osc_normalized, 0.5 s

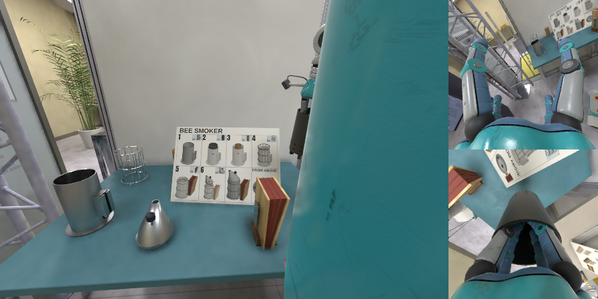R 145 -646 314, 8 -15 -99, -73 -68 4, 19, tips 0 -6 127, 15 0 129, 0 26 131, -17 0 130. L 338 427 422, 56 -82 -14, -78 -57 26, 126, tips 0 73 123, 73 0 123, 0 -73 123, -73 0 123. Base. Head -60 20. Camera 122 -81 408, 47 -81 -34, -87 -50 0

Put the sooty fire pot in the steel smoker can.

[0.610, 0.467, 0.052, -0.100, -0.118, 0.056, -1.00, 0.000, 0.000, 0.000, 0.000, 0.000, 0.000, 0.000, 0.000, 0.000, 0.000, 0.000, 0.000, 0.000, 0.000, 0.000, 0.000, 0.000, 0.000, -1.00, 0.000, 0.000, 0.000, 0.000, 0.000, 0.000, 0.000, 0.000, 0.000, 0.000, 0.000, 0.000, 0.000, 0.000, 0.000, 0.000, 0.000]
